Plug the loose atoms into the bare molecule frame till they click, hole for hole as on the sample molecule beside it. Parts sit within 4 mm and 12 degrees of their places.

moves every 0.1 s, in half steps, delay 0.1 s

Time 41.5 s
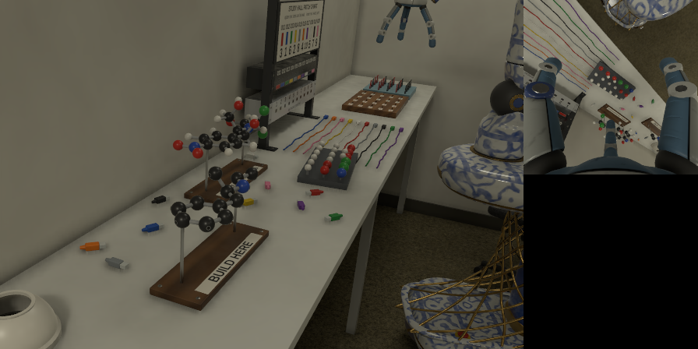C521 R604539629500600500487500401142t500418647i571541647m429541647e683491623

hold
R498494500504506499500
R496486499508514500500
R489480497513524501500t500506500i495497500m505497500
R481478496516534500500t500512500i490494500m510494500
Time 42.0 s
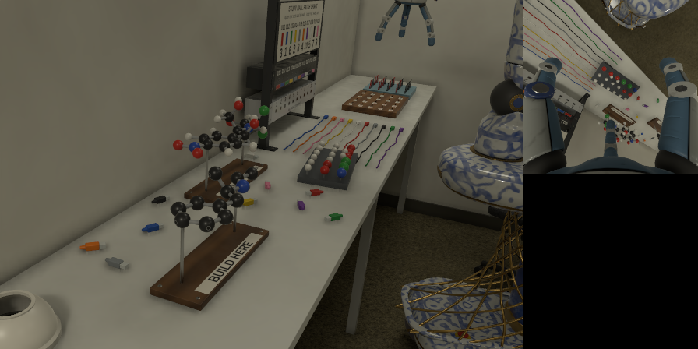C521 R603537629500600504479504402142t500418647i571541647m429541647e682491623

R466482496521540501500t500511500i490494500m510494500
R458488496521544503500t500509499i491495499m509495499
R453496493520544506500t500506500i491495500m509495500
R447504492520544506500t500505500i490495500m510495500
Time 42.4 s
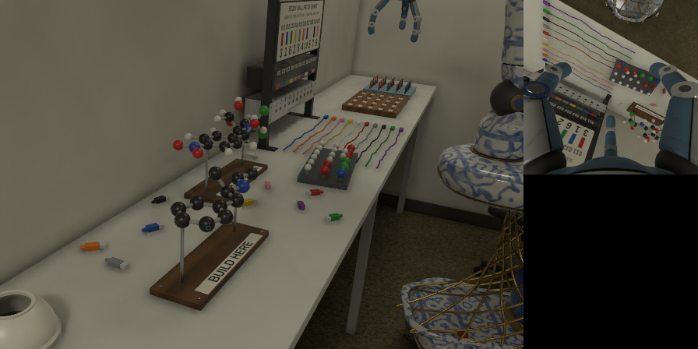C521 R595533628503598519450518415118t500432647i558533647m442533647e673491622

R443514493518544508500t500506500i490494500m510494500
R441524494517544510500t500507500i490494500m510494500
R443532493517546510500t500508500i490494500m510494500
R443540493517546510500t500508500i490494500m510494500
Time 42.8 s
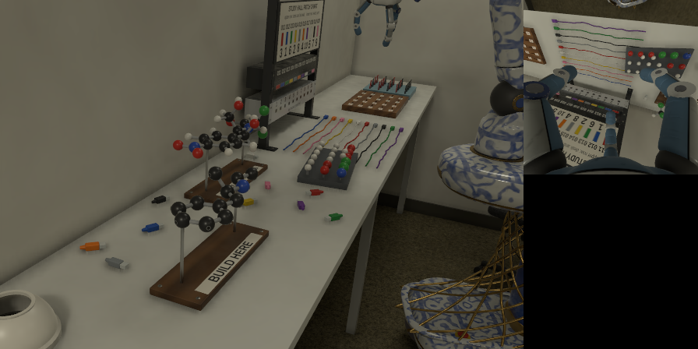C521 R583537627506595531423524441095t500440647i546527647m454527647e659495620

R443548493515544513500t500508500i490494500m510494500
R445554495514544515500t500508500i490494500m510494500
R448562496512544516500t500509500i489494500m511494500
R448568498512544516500t500511500i489494500m511494500
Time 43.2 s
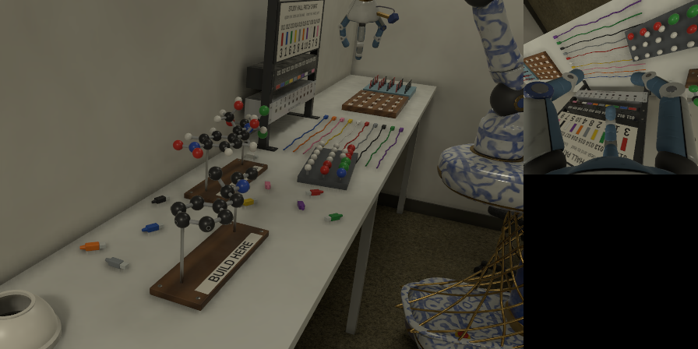C521 R570548626510592539406521473070t500450647i534520647m466520647e645502616

R451574500510546516500t500512500i489494500m511494500
R454578499510546516500t500512500i489494500m511494500
R459580502510546514500t500512500i495497500m505497500
R464582505508546515500t500513500i496497500m505497500
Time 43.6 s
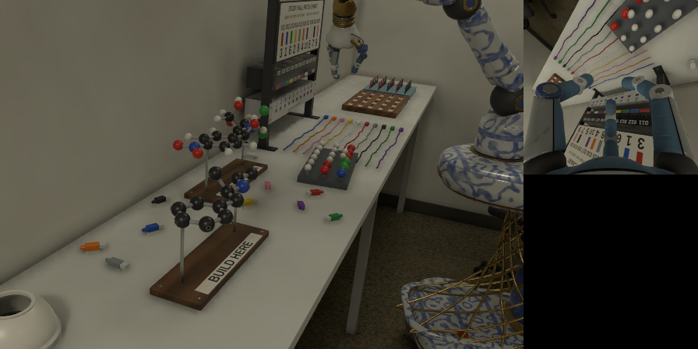C521 R560565626514589543401511510041t500465647i522513647m478513647e632511612

R468586506506544517500m501499500
R473586508506546515500t500510496i484491493m516491493
R476584510506546515500t500502500i499499500m501499500
R479584513505546513500t500506498i494497497m506496497
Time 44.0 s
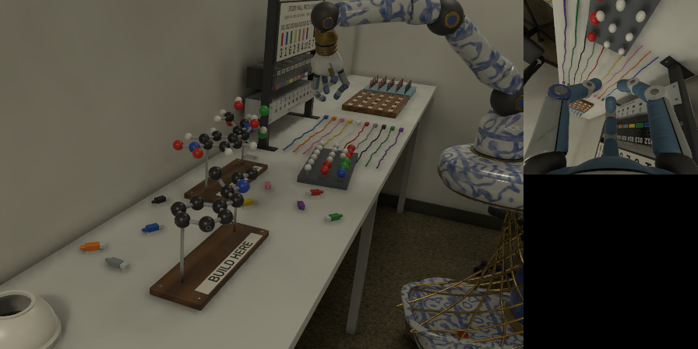C521 R553584628520589541410500545019t500478645i513507644m487508644e622521610

R487578513503542512500t500515494i485492491m515492491
R491570514502538510500t500500501i505503502m495503502
R497554513502532510500i509505504
R501540512501524506500
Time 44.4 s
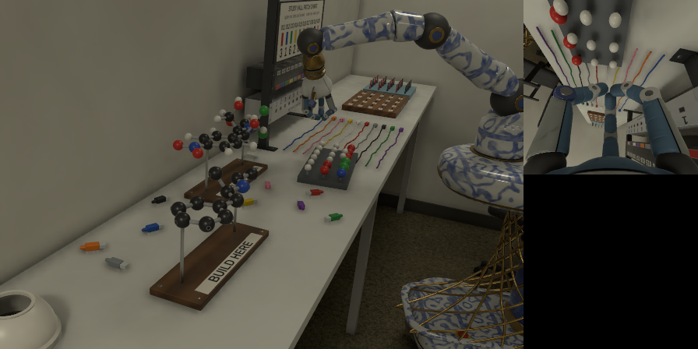C521 R550600631526589537429491570010t500484644i510506643m490506643e615531611

R502524508501514504500
Rm498501500
R502500500
hold
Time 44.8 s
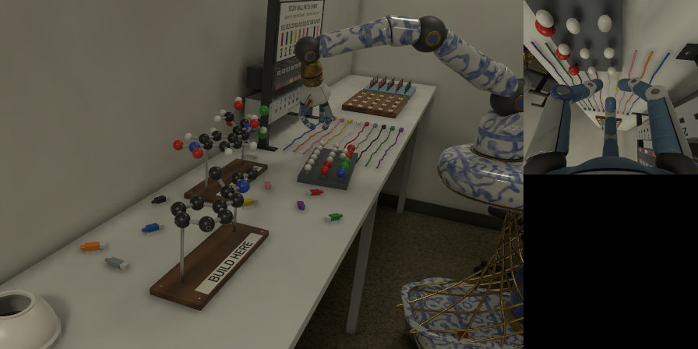C521 R551605632527590535436489576027t500478647i518510647m482511647e613533611

hold
R501506504
R504518509
R507530513
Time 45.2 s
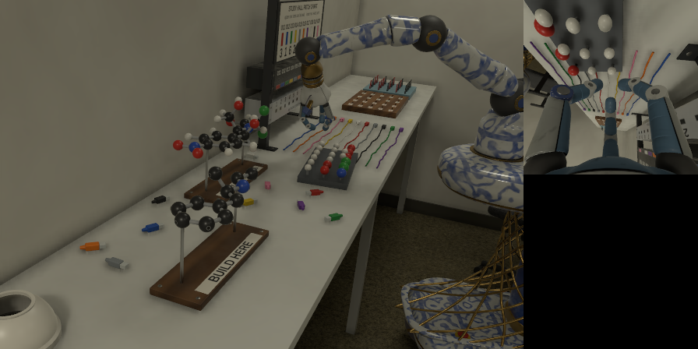C521 R551606632527590535436489576027t500478647i518510647m481511646e614533611

R508536515
R507534513
R507528511
R504518507
